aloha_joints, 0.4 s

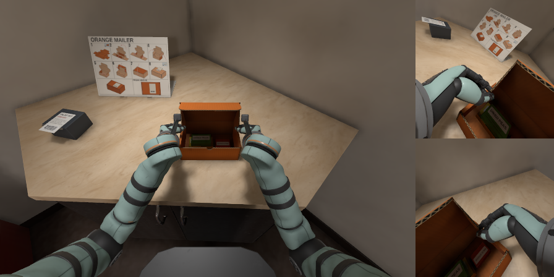R joints 21 6 -21 122 14 -102 144, 512 -109 133, 70 55 -46, 49 -84 -24, 0, tips 13 33 104, 17 46 106, 4 38 102. L joints 25 9 -26 121 14 -106 153, 515 96 134, 72 -53 -45, -47 -85 24, 1, tips 14 -29 105, 18 -43 105, 3 -44 105. Torso joints 315. Base. Head 0 45. Camera 104 0 533, 67 0 -74, 0 -100 0
[0.430, 0.153, -0.449, 2.106, 0.252, -1.843, 2.679, 0.02, 0.014, -0.029, 0.105, 0.018, -0.043, 0.105, 0.003, -0.044, 0.105, 0.373, 0.098, -0.360, 2.136, 0.240, -1.781, 2.511, 0.00, 0.013, 0.033, 0.104, 0.017, 0.046, 0.106, 0.004, 0.038, 0.102, 0.315, 0.000, 0.000, 0.000, 0.001, 0.780]

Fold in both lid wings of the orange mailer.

[0.427, 0.158, -0.459, 2.102, 0.245, -1.837, 2.675, 0.00, 0.014, -0.042, 0.101, 0.017, -0.037, 0.102, 0.004, -0.038, 0.102, 0.365, 0.107, -0.374, 2.131, 0.219, -1.760, 2.514, 0.00, 0.013, 0.048, 0.098, 0.016, 0.031, 0.100, 0.004, 0.037, 0.102, 0.315, 0.000, 0.000, 0.000, 0.001, 0.780]
